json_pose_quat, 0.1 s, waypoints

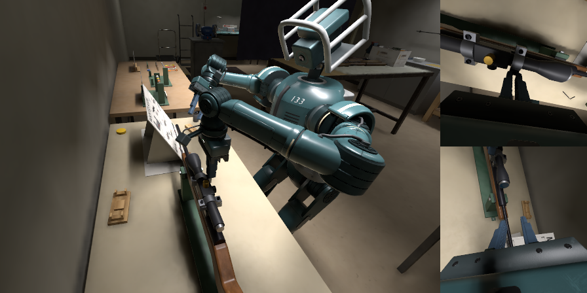R 447 -64 297, 51 51 -69, 81 -2 59, 30. L 465 184 233, 0 0 -100, 3 -100 0, 7. Base. Camera 622 625 629, -31 -77 -55, -94 33 7
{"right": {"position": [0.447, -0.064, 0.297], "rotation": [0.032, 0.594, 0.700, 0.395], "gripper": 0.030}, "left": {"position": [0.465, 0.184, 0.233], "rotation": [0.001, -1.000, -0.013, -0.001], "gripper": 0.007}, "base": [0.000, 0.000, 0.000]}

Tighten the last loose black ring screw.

{"right": {"position": [0.448, -0.064, 0.297], "rotation": [0.030, 0.592, 0.702, 0.395]}, "left": {"position": [0.466, 0.187, 0.233], "rotation": [0.002, -0.984, 0.178, -0.007], "gripper": 0.017}, "base": [-0.001, -0.001, 0.000]}
